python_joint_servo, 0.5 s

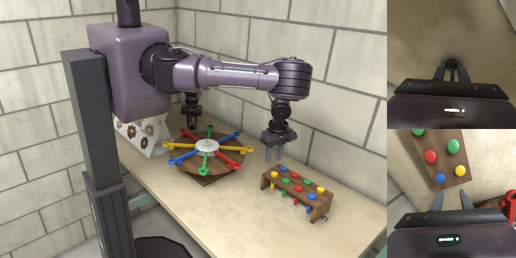R joints 92 53 -115 97 -66 -2 -125, 472 -280 121, 0 0 -100, -98 19 0, 40. L joints 84 46 -124 87 -51 -3 -6, 464 285 20, 0 0 -100, -67 74 0, 29. Torso joints 841. Base. Camera -287 -877 743, 48 74 -47, 83 -55 -1
right.servo_j([1.613, 0.919, -2.010, 1.699, -1.157, -0.028, -2.182])
right.gripper.move(0.040)
left.servo_j([1.459, 0.799, -2.163, 1.526, -0.894, -0.053, -0.099])
left.gripper.move(0.029)
torso.move(0.841)
base.move(0.000, 0.000, 0.000)

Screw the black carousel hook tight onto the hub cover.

right.servo_j([1.611, 0.918, -2.011, 1.697, -1.154, -0.029, -2.183])
left.servo_j([1.529, 0.830, -2.066, 1.739, -1.051, -0.116, 0.292])
left.gripper.move(0.000)
torso.move(0.842)
